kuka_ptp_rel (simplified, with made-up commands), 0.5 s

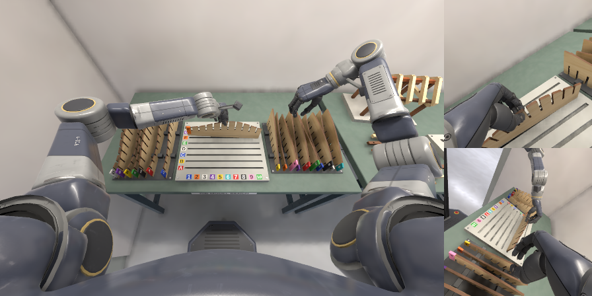R joints 46 76 -58 53 97 -103 -82, 544 -311 235, 0 0 -100, 0 100 0, 16, tips 15 32 124, 24 62 125, 6 63 125, -9 40 66, -22 39 59. L joints 20 81 -100 81 50 -52 76, 585 -16 139, 0 -22 -98, -99 10 -2, 1, tips 15 -39 124, 22 -55 126, 5 -54 125, -12 -52 122, -28 -51 109. Torso joints 672. Base. Head 0 57. Camera 105 -1 663, 54 0 -84, 0 -100 0

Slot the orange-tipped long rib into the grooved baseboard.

R: PTP_REL {A1 -0.03, A2 0.01, A3 0.00, A4 -0.06, A5 0.00, A6 0.00, A7 -0.03}
R: GRIP(16.1)
L: PTP_REL {A1 -0.75, A2 -0.89, A3 0.06, A4 0.07, A5 -2.96, A6 -2.11, A7 4.36}
L: GRIP(0.0)
L: SET_middle({middle_x -0.3, middle_y -1.4, middle_z 1.3})
